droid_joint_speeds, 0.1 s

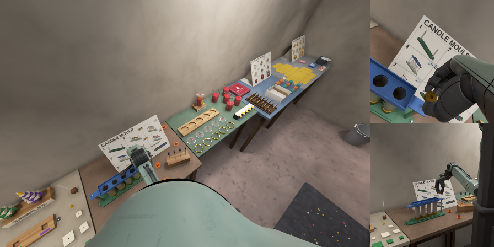R joints -25 -3 118 2 -77 -3, 490 221 209, 0 1 -100, 88 47 0, 20, tips 19 35 149, 31 74 150, 8 76 150, -13 52 68. Torso joints 825. Base. Camera 105 -13 999, 62 -11 -78, -17 -99 0

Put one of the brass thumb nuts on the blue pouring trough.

[0.09, -0.04, -0.06, 0.05, 0.09, -0.09, 0.95, 0.000, 0.000, 0.000, 0.000, 0.000, 0.000, 0.000, 0.000, 0.000, 0.000, 0.000, 0.000, 0.000, 0.000, 0.000, 0.00]
